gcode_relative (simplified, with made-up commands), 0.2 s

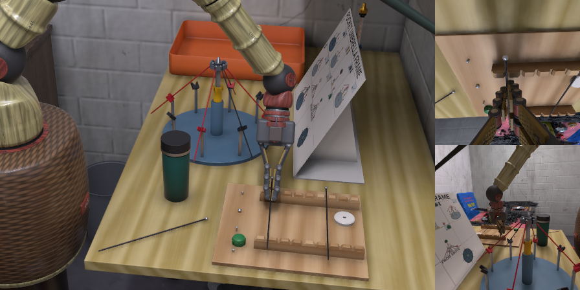R 655 75 912, 1 -50 -87, 100 1 1, 1. Camera 651 -1213 1831, -9 85 -52, 99 12 2

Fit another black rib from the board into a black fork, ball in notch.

G91 G1 X-6.7 Y12.5 Z36.7 A-0.3 B0.2 C8.5 S0.0
